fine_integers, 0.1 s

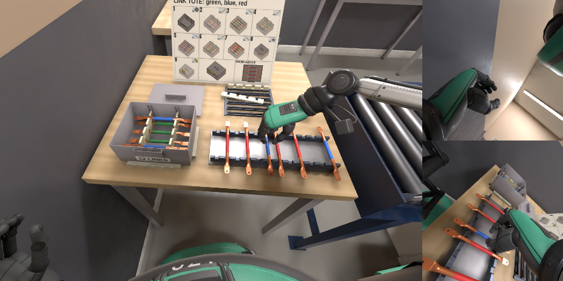R 396 -245 52, 0 -1 -100, 23 97 -1, 5, tips 15 32 125, 16 61 125, 6 44 75, -10 40 66, -21 39 60. L 205 245 193, 65 -45 61, -16 -87 -46, 21, tips 15 -29 124, 21 -64 126, 4 -65 125, -12 -65 122, -28 -67 110. Base. Head -10 49. Camera 114 -13 481, 58 -11 -81, -17 -99 1
39585,-24471,5183,-3675,-31170,100,511,1477,3217,12486,1550,6084,12510,582,4371,7456,-1017,3993,6604,-2148,3896,5957,20485,24464,19280,-11188,7916,-28047,2083,1510,-2894,12433,2096,-6449,12563,408,-6504,12542,-1244,-6526,12166,-2783,-6740,10960,0,0,0,-1683,8500

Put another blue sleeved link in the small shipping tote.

39604,-24378,3755,-3678,-31163,104,487,1475,3225,12486,1535,6081,12506,569,4376,7471,-1024,3985,6606,-2122,3899,5960,20501,24476,19271,-11186,7922,-28045,2086,1522,-2895,12437,2094,-6451,12565,407,-6501,12544,-1245,-6522,12169,-2779,-6728,10959,1,5,0,-1681,8497
